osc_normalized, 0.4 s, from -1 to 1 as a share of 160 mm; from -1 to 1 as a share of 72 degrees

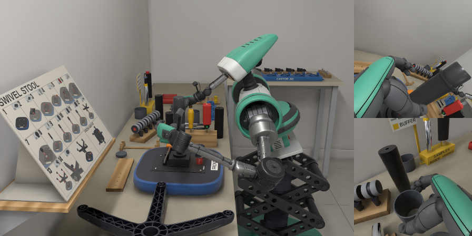R 524 -470 78, 54 53 -65, 71 -71 1, 78, tips 15 1 125, 24 93 125, 6 94 125, -10 41 66, -21 40 59. L 460 293 261, -24 -96 -14, -97 24 0, 76, tips 15 -1 125, 23 -92 125, 7 -92 125, -10 -40 66, -21 -39 60. Base. Camera 291 1719 777, 10 -94 -32, -99 -10 -2

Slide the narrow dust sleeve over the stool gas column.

[-0.001, 0.006, -0.014, 0.000, 0.000, 0.000, -0.48, 0.000, 0.019, 0.000, -0.001, -0.027, 0.000, 0.000, -0.030, 0.000, 0.000, 0.000, 0.000, -0.002, -0.007, 0.001, 0.000, 0.000, 0.000, 0.000, 0.000, 0.000, -0.57, 0.000, 0.000, 0.000, 0.000, 0.000, 0.000, 0.000, 0.000, 0.000, 0.000, 0.000, 0.000, 0.000, 0.000, 0.000, 0.000, 0.000, 0.000]
